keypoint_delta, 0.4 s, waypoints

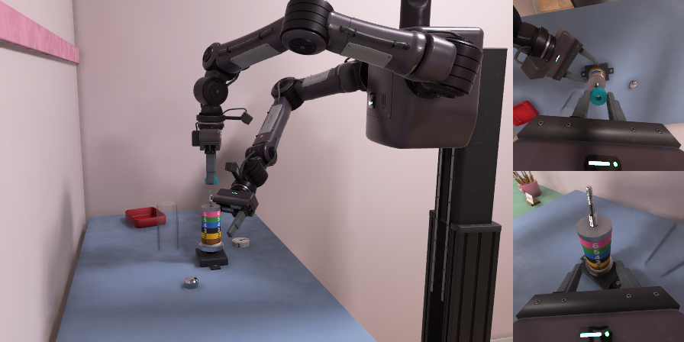R -94 379 1211, -42 57 -70, -86 0 51, 64. L -110 235 1177, -1 100 0, 4 0 -100, 31. Base. Camera 452, 0 18 98, 100 -1 0

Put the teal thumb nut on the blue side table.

R485505473499500501499500502 L522523448495500531505500470 B500500500
